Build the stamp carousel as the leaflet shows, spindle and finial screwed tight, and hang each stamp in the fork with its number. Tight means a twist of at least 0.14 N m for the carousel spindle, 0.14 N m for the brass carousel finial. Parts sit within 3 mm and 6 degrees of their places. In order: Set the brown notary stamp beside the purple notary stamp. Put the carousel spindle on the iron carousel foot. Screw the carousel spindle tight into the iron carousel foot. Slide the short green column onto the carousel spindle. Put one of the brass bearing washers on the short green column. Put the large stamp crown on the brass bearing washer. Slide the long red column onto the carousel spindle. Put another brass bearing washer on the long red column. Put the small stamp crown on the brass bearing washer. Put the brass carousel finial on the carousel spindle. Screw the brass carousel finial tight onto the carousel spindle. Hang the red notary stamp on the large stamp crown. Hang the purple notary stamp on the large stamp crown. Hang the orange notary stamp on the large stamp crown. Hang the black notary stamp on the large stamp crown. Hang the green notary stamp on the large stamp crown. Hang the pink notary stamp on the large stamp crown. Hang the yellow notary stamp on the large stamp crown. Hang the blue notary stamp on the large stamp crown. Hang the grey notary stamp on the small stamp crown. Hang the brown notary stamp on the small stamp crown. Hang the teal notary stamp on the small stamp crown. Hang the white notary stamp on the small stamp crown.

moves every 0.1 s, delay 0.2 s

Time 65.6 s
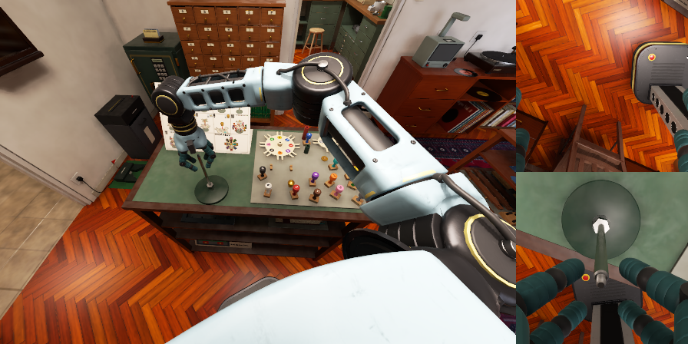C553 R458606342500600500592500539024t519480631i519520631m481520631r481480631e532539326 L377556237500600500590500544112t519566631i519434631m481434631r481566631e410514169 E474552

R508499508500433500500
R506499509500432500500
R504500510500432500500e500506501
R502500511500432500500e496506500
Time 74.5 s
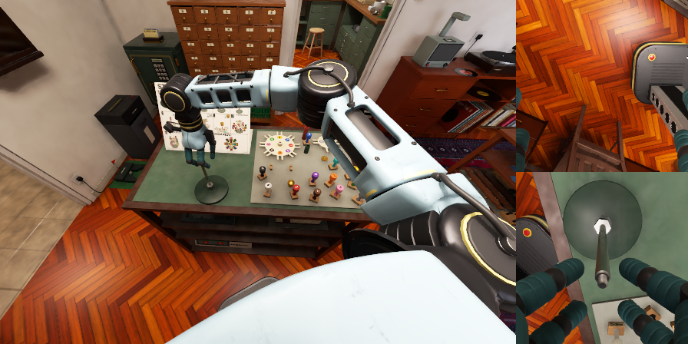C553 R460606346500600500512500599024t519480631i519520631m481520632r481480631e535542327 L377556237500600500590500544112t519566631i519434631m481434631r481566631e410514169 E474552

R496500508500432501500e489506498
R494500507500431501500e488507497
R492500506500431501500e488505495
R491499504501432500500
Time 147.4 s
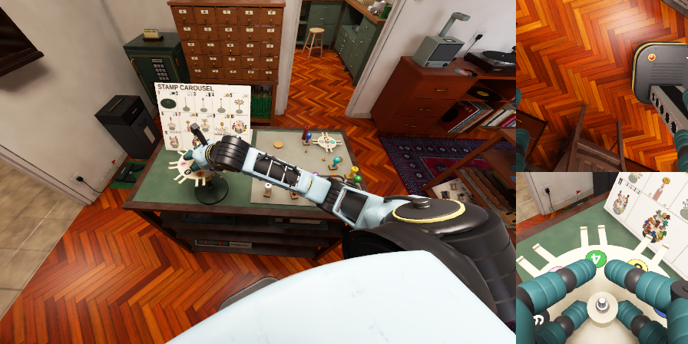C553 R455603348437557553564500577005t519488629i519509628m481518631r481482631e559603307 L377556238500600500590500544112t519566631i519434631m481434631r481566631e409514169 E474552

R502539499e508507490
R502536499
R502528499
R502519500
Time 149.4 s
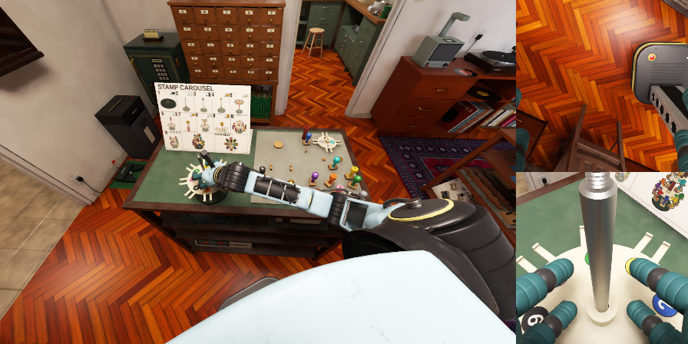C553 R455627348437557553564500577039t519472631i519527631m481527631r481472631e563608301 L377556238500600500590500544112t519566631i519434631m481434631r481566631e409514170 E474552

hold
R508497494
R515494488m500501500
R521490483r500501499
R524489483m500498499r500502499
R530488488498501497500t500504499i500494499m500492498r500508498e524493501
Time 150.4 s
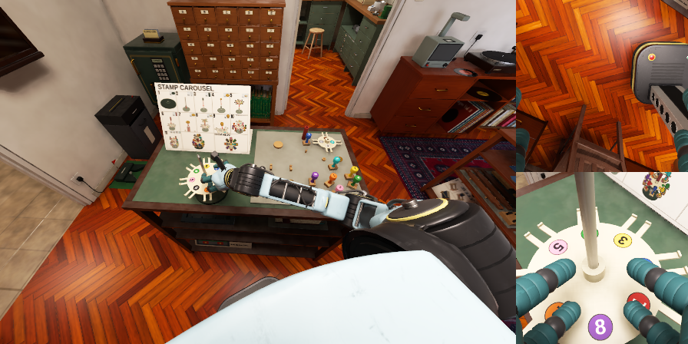C553 R465623342438559552565500576036t519474631i519526630m481525631r481475630e573607300 L377556238500600500590500544112t519566631i519434631m481434631r481566631e409514170 E474552

R549498562484511484500e499476527
R551498561487511488500m500501500r500499500
R554497560489511491500
R555497558493510494500
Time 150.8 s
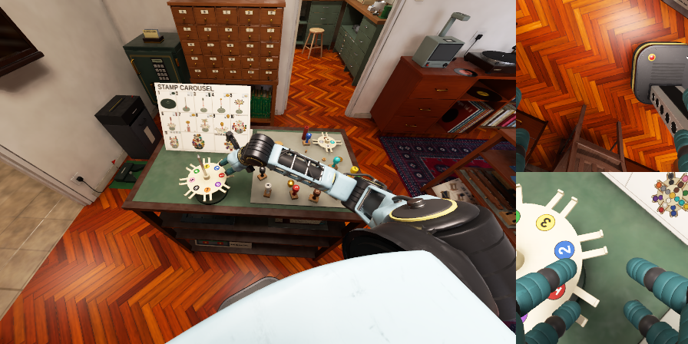C553 R482622358457578546573500569035t519474631i519526631m481525631r481475631e575599308 L377556238500600500590500544112t519566631i519434631m481434631r481566631e409514169 E474552

R557497557496510496500
R558498556499510499500
R559498555502510501500e516486504
R560498553505510502500e518487501
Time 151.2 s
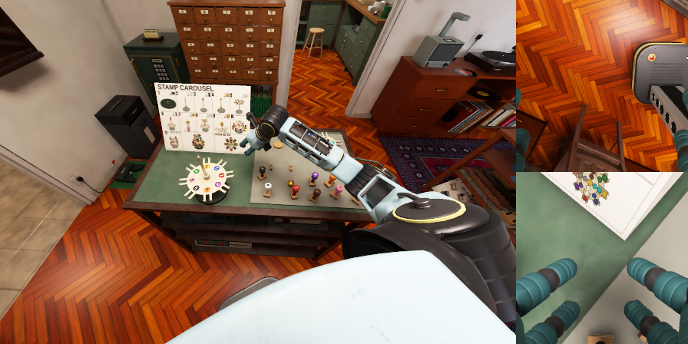C553 R500622379470586541580500559035t519474631i519526631m481525631r481475631e577593313 L377556237500600500590500544112t519566631i519434631m481434631r481566631e409514169 E474552

R561498551508509503500e519489499
R563498549510509505500e520491495
R565498547512509506500
R567498545515509506500
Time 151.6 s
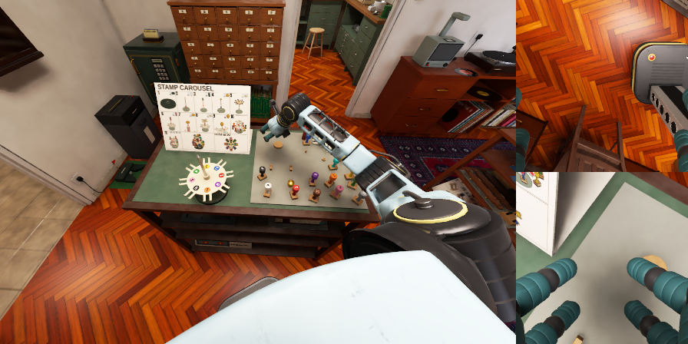C553 R520621398473584547587500550035t519474631i519526631m481525631r481475631e583589313 L377556237500600500590500544112t519566631i519434631m481434631r481566631e409514169 E474552

R568498542517508506500
R568498539518508506500
R565499535518508507500
R554504528516507505500
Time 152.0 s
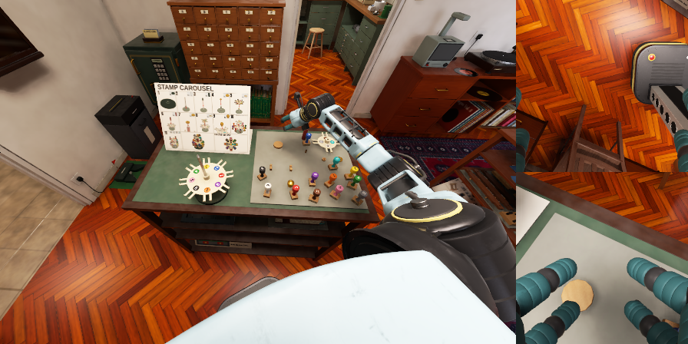C553 R542621414472574561591500541035t519474631i519526631m481525631r481475631e589587311 L377556237500600500590500544112t519566631i519434631m481434631r481566631e409514169 E474552

R540508520512505503500
R523508511507503501500
hold
R502501500502501500500
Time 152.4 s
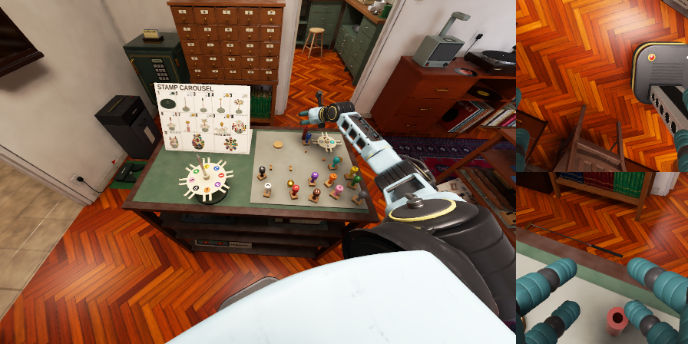C553 R561621425472560575594500534035t519474631i519526631m481525631r481475631e592587309 L377556237500600500590500544112t519566631i519434631m481434631r481566631e409514169 E474552

R500500499
hold
hold
R499506498
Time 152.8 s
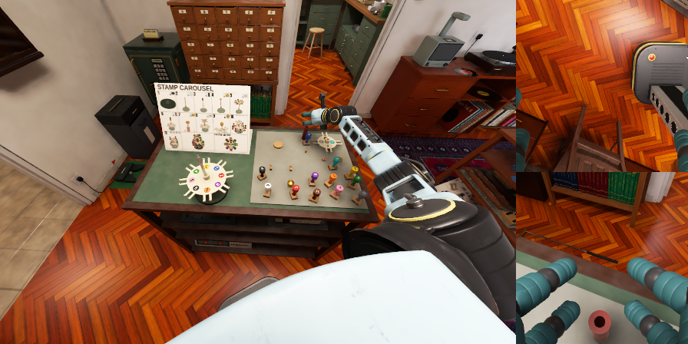C553 R564622426473557577594499533035t519474631i519526631m481525631r481475631e592588308 L377556237500600500590500544112t519566631i519434631m481434631r481566631e409514169 E474552

R498513497500500501500
R499520497
R500522497
R500521498
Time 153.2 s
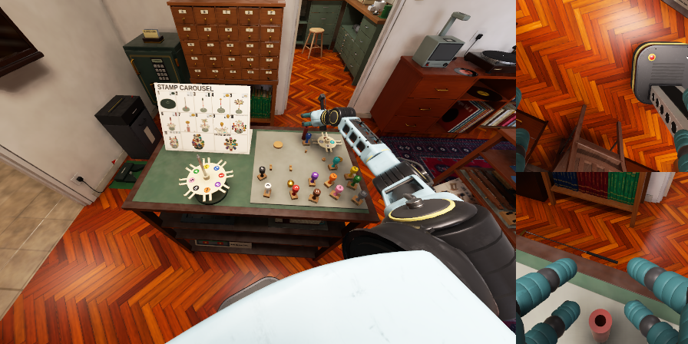C553 R564624426473557578594499533035t519474631i519526631m481525631r481475631e591588308 L377556237500600500590500544112t519566631i519434631m481434631r481566631e409514169 E474552

R500516499
R500510499
hold
hold
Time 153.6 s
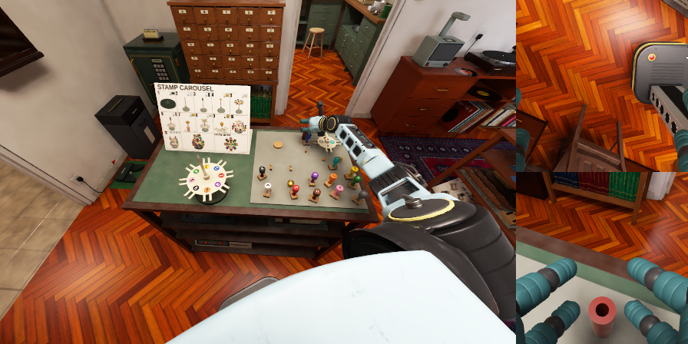C553 R563632426473557577594500533035t519474631i519526631m481525631r481475631e589591308 L377556237500600500590500544112t519566631i519434631m481434631r481566631e409514169 E474552

Rt500506500i500494500m500494500r500506500
Rt500510500m500490500r500510500
Rt500505500m500495500r500507500
Rt500505500i500494500m500495500r500505500
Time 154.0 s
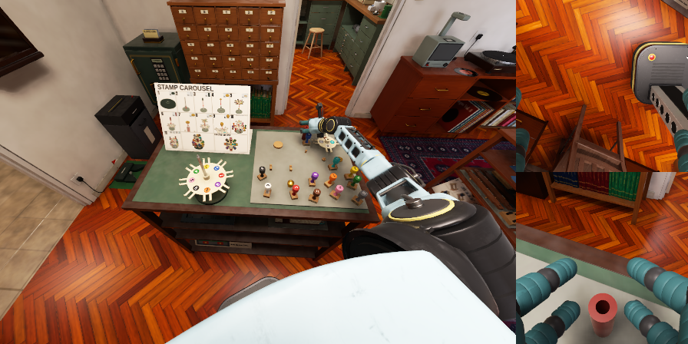C553 R563633426473557577594500533034t519475631i519525631m481525631r481475631e588591308 L377556237500600500590500544112t519566631i519434631m481434631r481566631e409514169 E474552

Rt500501500i500497500m500499500r500501500
Rt500504498i500494498m500494498r500505498
Rt500507498i500491497m500490497r500510497
Rt500506498
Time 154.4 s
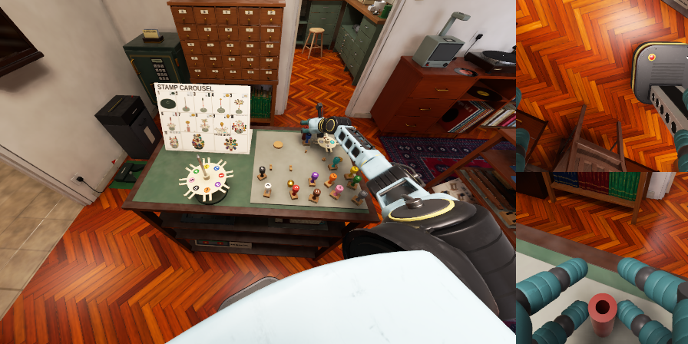C553 R563633426473557577594500533019t519483631i519518631m481518631r481482631e588591308 L377556237500600500590500544112t519566631i519434631m481434631r481566631e409514169 E474552

Ri500494498m500491497r500509497
hold
Rt500496502i500505502m500499500r500501500
Rr500501501
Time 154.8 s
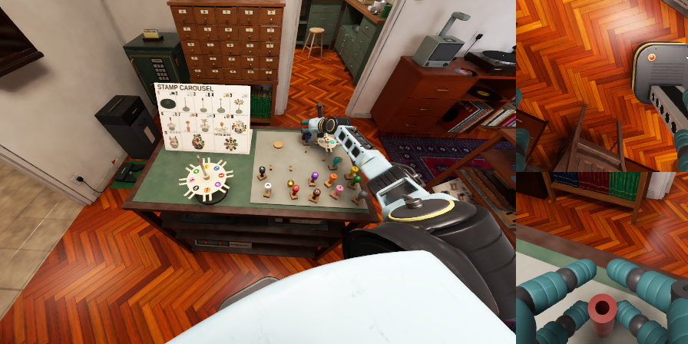C553 R563633426473557577594500533005t519489629i519510629m481516631r481484631e588591308 L377556237500600500590500544112t519566631i519434631m481434631r481566631e409514169 E474552

Rm500498501
hold
Rm500497500
Rr500503499
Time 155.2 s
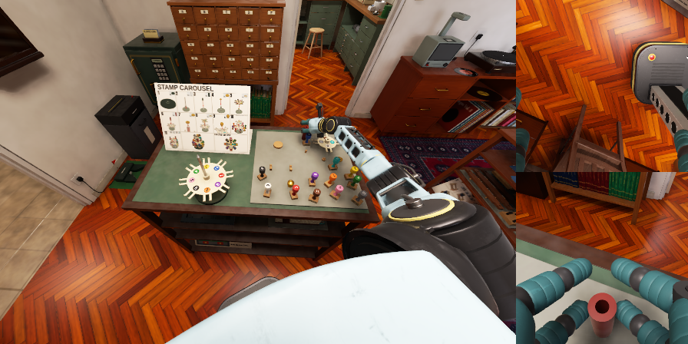C553 R563633426473557577594500533013t519485631i519515630m481517632r481483632e588591308 L377556237500600500590500544112t519566631i519434631m481434631r481566631e409514169 E474552

Rm500497499
Rm500496499r500504499
hold
R499499499r500504499
Rm500496498
Rm500495498
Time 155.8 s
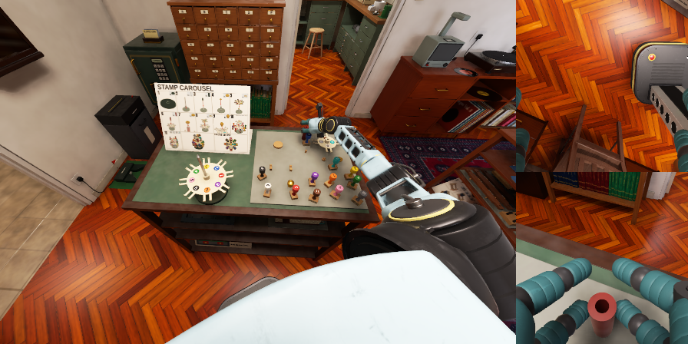C553 R563633426473557577594500533014t519485631i519515631m481517632r481483632e588591308 L377556238500600500590500544112t519566631i519434631m481434631r481566631e409514169 E474552

Rr500505498
hold
Rm500495498
hold
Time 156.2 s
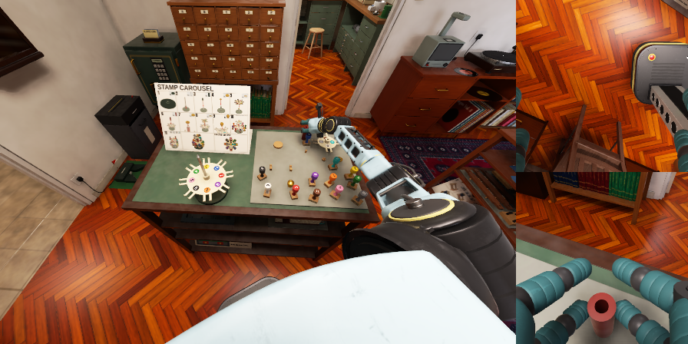C553 R563633426473557577594500533014t519485631i519515631m481516631r481483632e588591308 L377556238500600500590500544112t519566631i519434631m481434631r481566631e409514169 E474552

R500494499r500506498
R500485499m500494498
R499474497e511491499
R496466495500499500500e514488499
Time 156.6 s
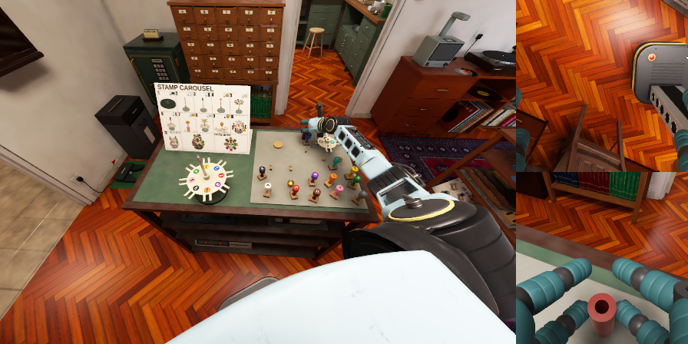C553 R563632426473557577594500533014t519485631i519515631m481516631r481484631e588591308 L377556237500600500590500544112t519566631i519434631m481434631r481566631e409514169 E474552

R484463487500497500500
R466465475500493500500r500507498
R450469464500490500500m500493498
R442470457500488500500
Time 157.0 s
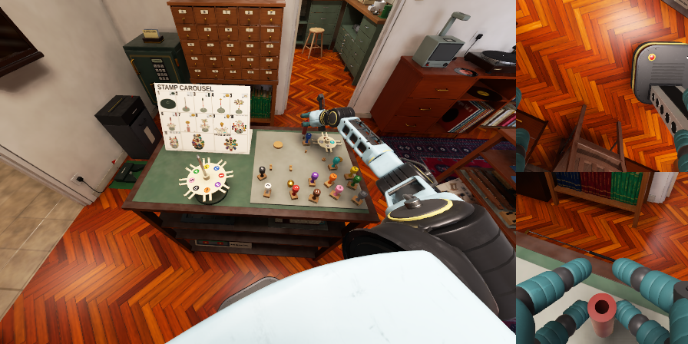C553 R560621423472557577594500535014t519485631i519515631m481516631r481484631e593588307 L377556237500600500590500544112t519566631i519434631m481434631r481566631e409514169 E474552

R438471455500488501500
R438471454500488501500r500507497
R437471454500487501500e502499500
R438471454500487500500m500492497
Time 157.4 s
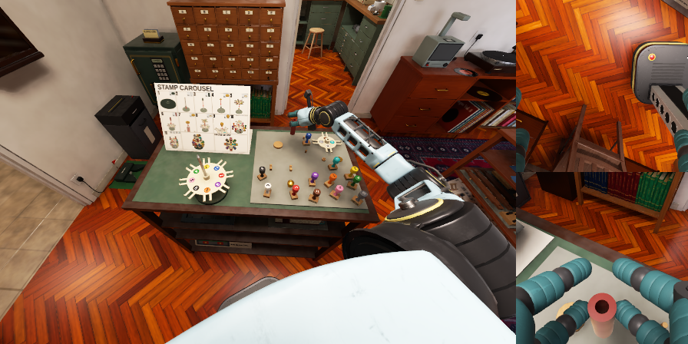C553 R541611410463557573589499546014t519485631i519515631m481516631r481484631e598587303 L377556238500600500590500544112t519566631i519434631m481434631r481566631e409514169 E474552

R438471454499487500500r500507497
R438470454499487501500
R438470454499487501500r500508498
R438471455500487501500
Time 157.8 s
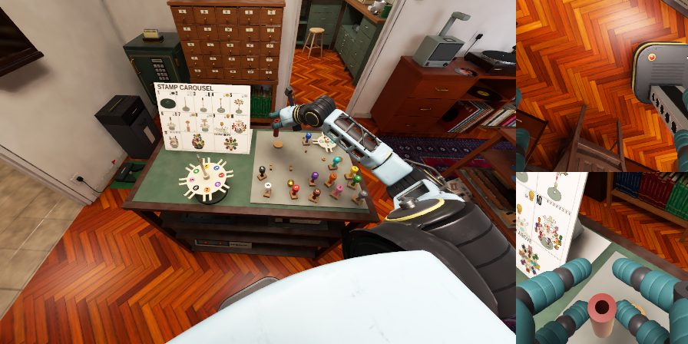C553 R519601394453557567582499558014t519485631i519515631m481516631r481484631e597587303 L377556238500600500590500544112t519566631i519434631m481434631r481566631e409514169 E474552

R437471455500487501500
R437470455500488501500e466505520
R438470454500488500500m500492497r500509497
R439470454500488500500
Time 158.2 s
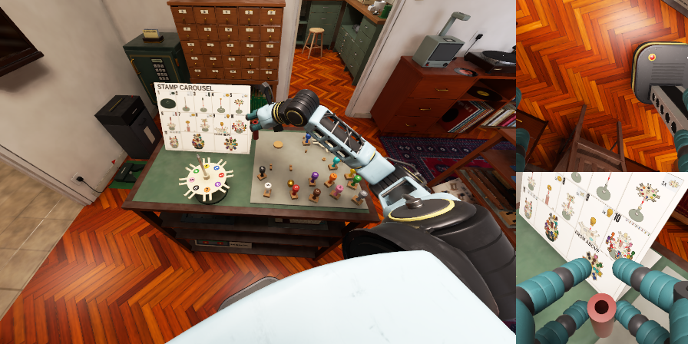C553 R498591379444557560573500569014t519485631i519515631m481516631r481484631e590590308 L377556238500600500590500544112t519566631i519434631m481434631r481566631e409514169 E474552

R439470454500487500500
R439470455500487501500m500491497
R440471455500487501500m500491498r500510497
R441473456500488501500e446490515
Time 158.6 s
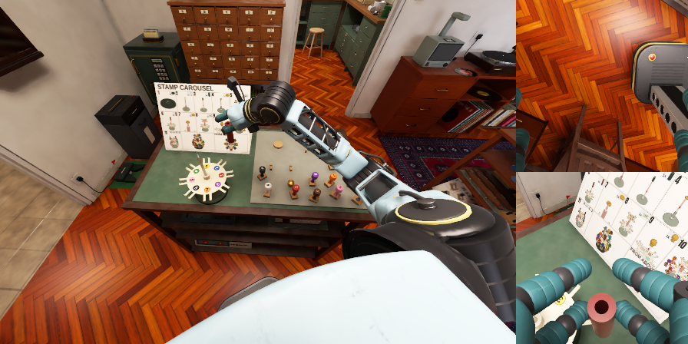C553 R476581364436557552562499578014t519485631i519515631m481516631r481484631e575591315 L377556238500600500590500544112t519566631i519434631m481434631r481566631e409514169 E474552

R450484462500490500500
R466503473500493500500
R483514485m500490497
R494513493
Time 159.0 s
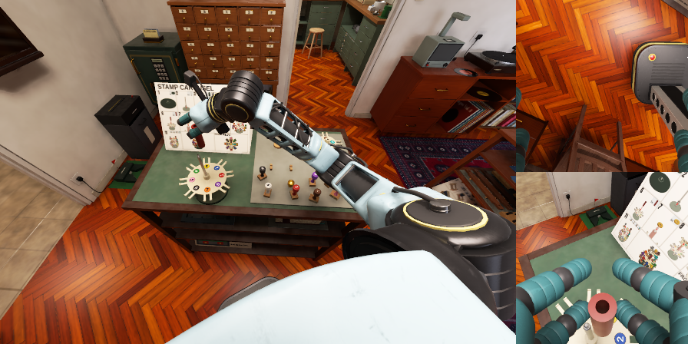C553 R457574350430557543552499585014t519485631i519515631m481516632r481484631e558589320 L377556237500600500590500544112t519566631i519434631m481434631r481566631e410514169 E474552

R500506498500499501500m500490496
hold
Rr500510496
Rm500490496
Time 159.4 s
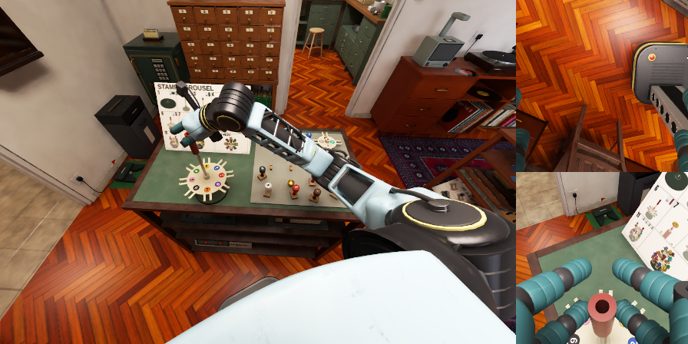C553 R454578347429557541550499587014t519485631i519515631m481516632r481484631e555591319 L377556237500600500590500544112t519566631i519434631m481434631r481566631e409514169 E474552

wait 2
Rr500511496
R503499500
hold
Rm500489495
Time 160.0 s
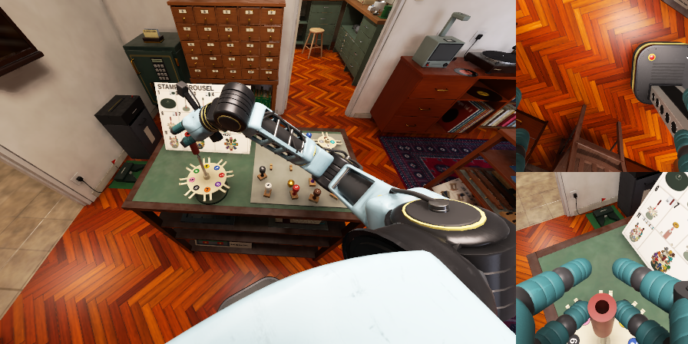C553 R454578347429557541550500587014t519485631i519515631m481516631r481484631e555591319 L377556237500600500590500544112t519566631i519434631m481434631r481566631e409514169 E474552

hold
hold
Rm500489496
hold
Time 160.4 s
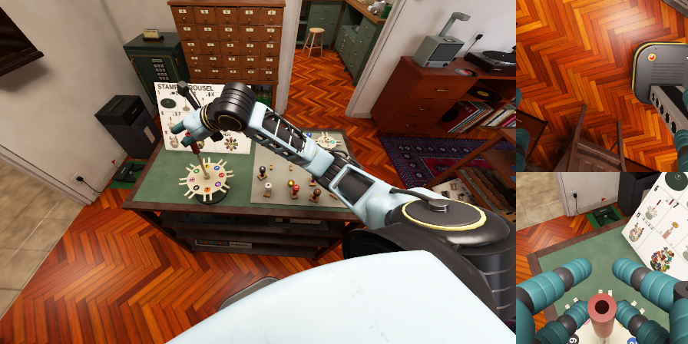C553 R454578347429557541550500587014t519485631i519515631m481516631r481484631e556591319 L377556237500600500590500544112t519566631i519434631m481434631r481566631e409514169 E474552

R502501499
R502503499
R502506500r500512496
R502509500m500488496
R502511500
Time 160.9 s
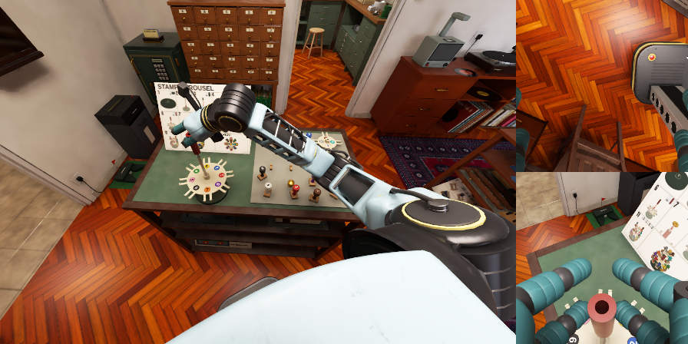C553 R454579347429557541550500587014t519485631i519515631m481516631r481484631e556591319 L377556237500600500590500544112t519566631i519434631m481434631r481566631e409514169 E474552

R501512499
R502512499
R502512500
R502515500
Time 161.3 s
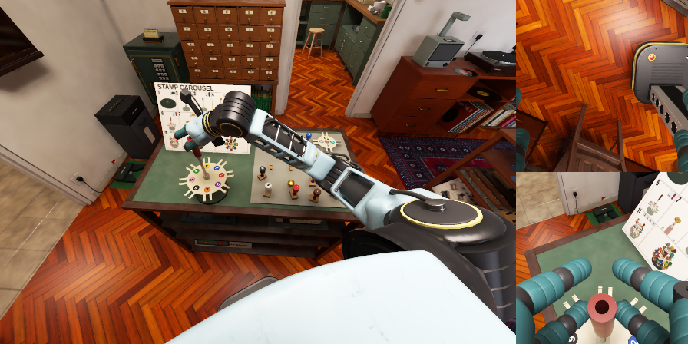C553 R454583347429557541550500587014t519485631i519515631m481516631r481484631e557593318 L377556237500600500590500544112t519566631i519434631m481434631r481566631e409514169 E474552

R502523500r500512495
R502531500
R502538499m500487496e513511488
R502540499
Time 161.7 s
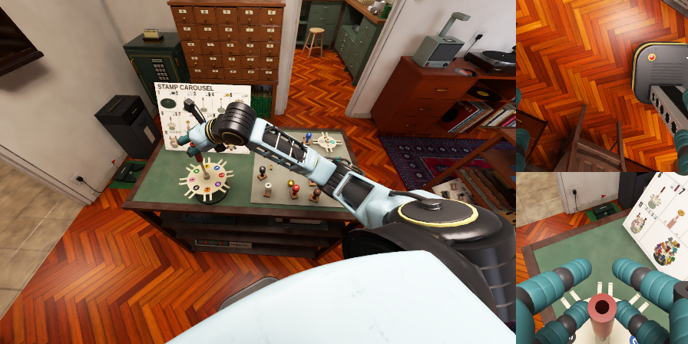C553 R454589348429557541550500587014t519485631i519515631m481516631r481484631e559595316 L377556237500600500590500544112t519566631i519434631m481434631r481566631e409514169 E474552

R502540499
R502535499
R502526499
R502516499t500489500i500511500m500498497r500501497
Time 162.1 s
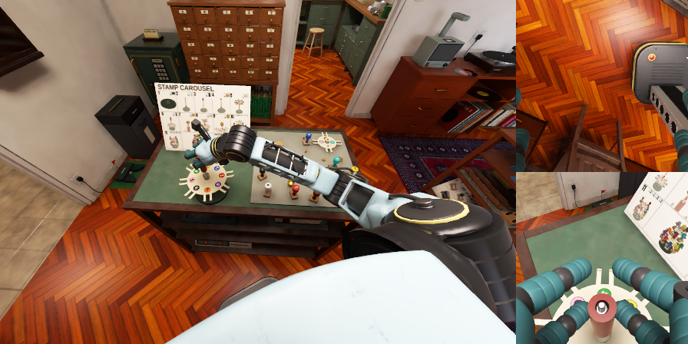C553 R454603347429557541550500587014t519485631i519515631m481516631r481484631e563599312 L377556238500600500590500544112t519566631i519434631m481434631r481566631e409514169 E474552

R501508500t500488500m500501497r500499497
Rt500490500m500503497r500497497
Ri500505500m500504498r500496499
Rm500505499r500495500
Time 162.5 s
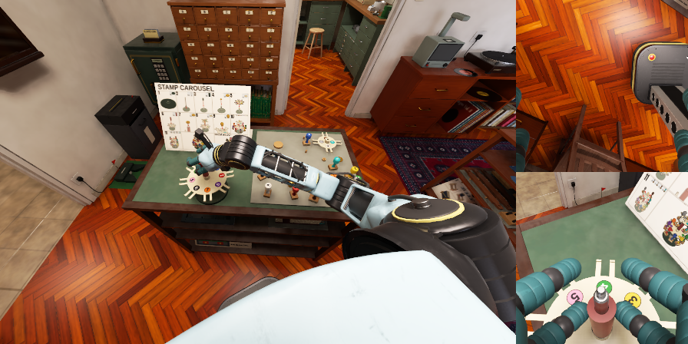C553 R454608348429557541550500587031t519476631i519523631m481517630r481482629e565601309 L377556238500600500590500544112t519566631i519434631m481434631r481566631e409514169 E474552

R502499499m500507502r500493502
Rm500507502r500494502
Rm500505502
hold
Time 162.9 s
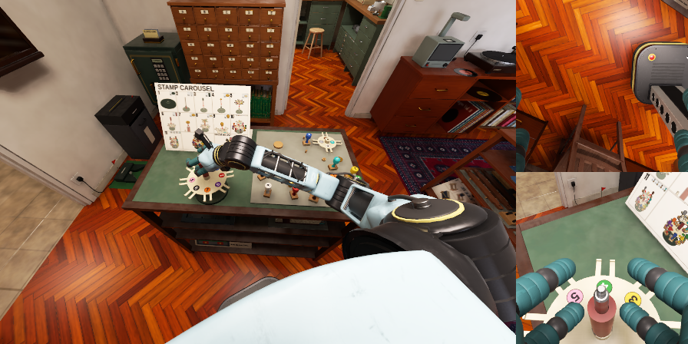C553 R454609347429557541550500587036t519474631i519526631m481523629r481477629e564601309 L377556238500600500590500544112t519566631i519434631m481434631r481566631e409514169 E474552

hold
R509496495
R517493490
R524490486
R529489486t500497500i500503500m500504500r500496500
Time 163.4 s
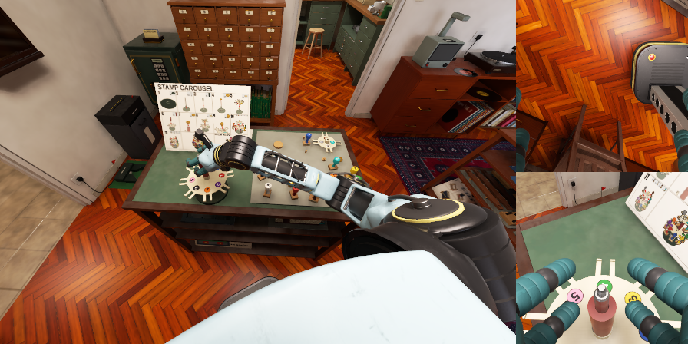C553 R455608347429557541550500587036t519474631i519526631m481526631r481474631e565601309 L377556238500600500590500544112t519566631i519434631m481434631r481566631e409514169 E474552

R537490492499504500500e530494496
R544493502499510499500e534492494
R551499521498520498500e530493493
R555505538498528497500e523496492
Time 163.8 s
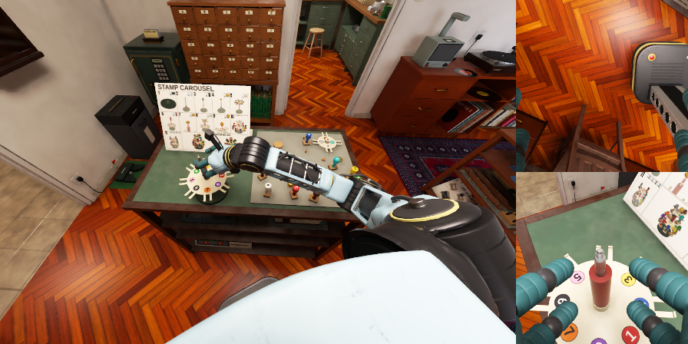C553 R464605343429557542551500586040t519472631i519528631m481528631r481472631e574601307 L377556238500600500590500544112t519566631i519434631m481434631r481566631e409514169 E474552

R558509550497533497500e516498493
R559511554497535497500e511499494
R562511552497536497500e509499495
R565512548497536498500e508499496
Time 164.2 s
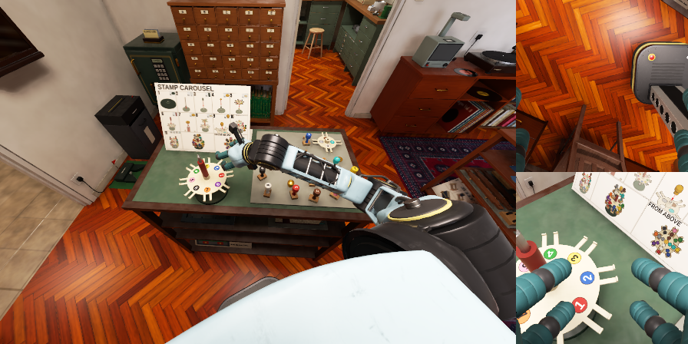C553 R479605351441559555569500573042t519471631i519529631m481530631r481471631e582599305 L377556238500600500590500544112t519566631i519434631m481434631r481566631e409514170 E474552

R569512543497536498500e508499495
R572513539496535498500e509499495
R574514534496535498500e510497495
R576515530496534498500e510497495
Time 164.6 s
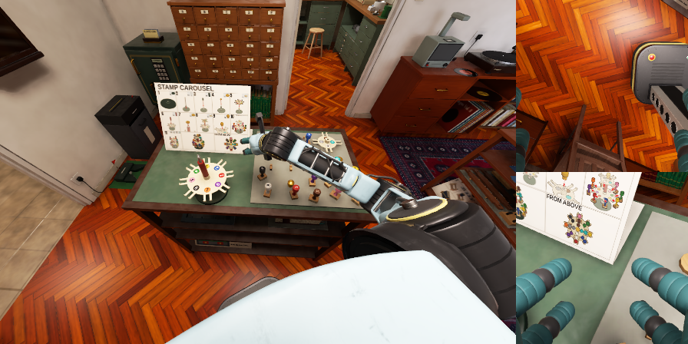C553 R504610371472564572594501535042t519471631i519529631m481530631r481470631e586598303 L377556238500600500590500544112t519566631i519434631m481434631r481566631e409514169 E474552

R577515525496533499500e512496494
R579516521495532500500e513496494
R580516517495530500500e508502489
R581517514494529501500e506505487
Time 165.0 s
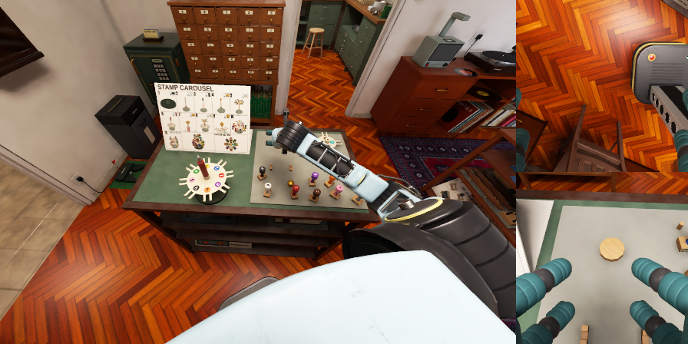C553 R529615382502568574600501497042t519471631i519529631m481530631r481470631e590597301 L377556238500600500590500544112t519566631i519434631m481434631r481566631e409514169 E474552

R581519510494526501500
R581520508494524502500e505507485
R581521505494520502500e507505485
R581523503494517503500e510501485
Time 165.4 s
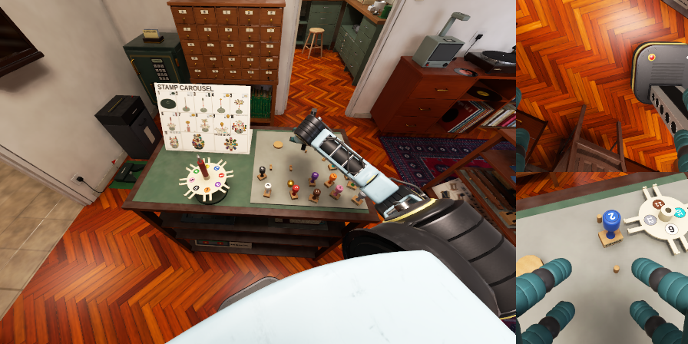C553 R553620387522572566595501468042t519471631i519529631m481530631r481470631e594597296 L377556238500600500590500544112t519566631i519434631m481434631r481566631e409514169 E474552

R580523501494512503500
R577523500494508503500
R563523499495504502500
R545522499496502502500
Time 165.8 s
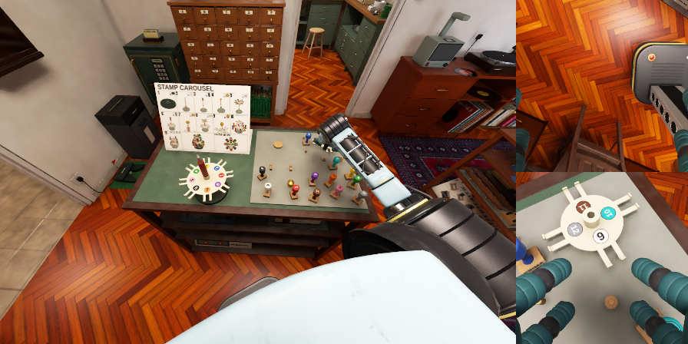C553 R583629389533578553584501446042t519471631i519529631m481530631r481470631e597598291 L377556238500600500590500544112t519566631i519434631m481434631r481566631e409514169 E474552

R525515499
R512507499
hold
hold
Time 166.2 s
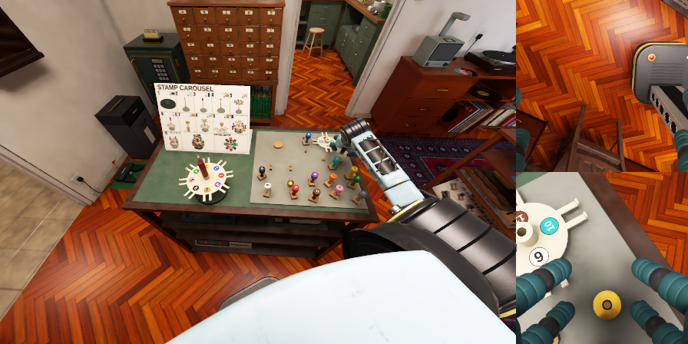C553 R600636389532582547583501444042t519471631i519529631m481530631r481470631e600597288 L377556238500600500590500544112t519566631i519434631m481434631r481566631e409514169 E474552

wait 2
R500500499
hold
R498500498
hold
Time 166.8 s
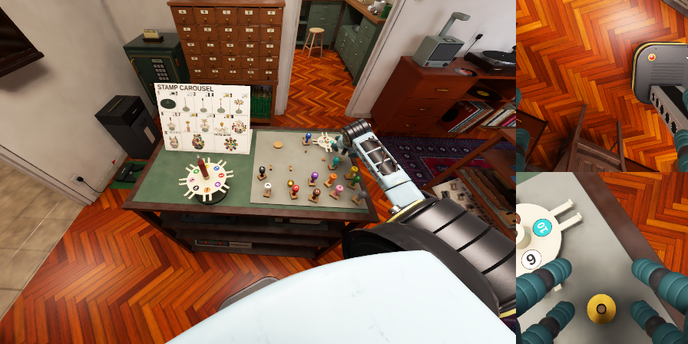C553 R601637389532582547582500443042t519471631i519529631m481530631r481470631e600597288 L377556238500600500590500544112t519566631i519434631m481434631r481566631e409514169 E474552

hold
hold
R500507500
R501514500500500499500e499501501
R501520500
